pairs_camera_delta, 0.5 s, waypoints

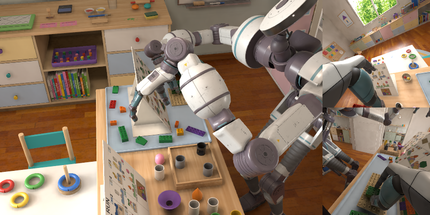R 85 -107 2058, 42 68 61, 15 61 -78, 13, tips 23 35 153, 23 82 155, 9 56 78. L -42 2 1378, 2 78 63, 85 -34 39, 119, tips 22 14 152, 30 -130 154, 6 -130 154. Camera 1255, -2 -78 -63

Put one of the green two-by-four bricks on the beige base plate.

R: position x=+0 y=+7 z=+5 rotation rx=+0.0 ry=+0.0 rz=+0.1 grip=-13 thumb thumb_x=+3 thumb_y=+33 thumb_z=-12 index index_x=+6 index_y=-34 index_z=-13 middle middle_x=+0 middle_y=+0 middle_z=+1 | L: position x=+0 y=+0 z=+0
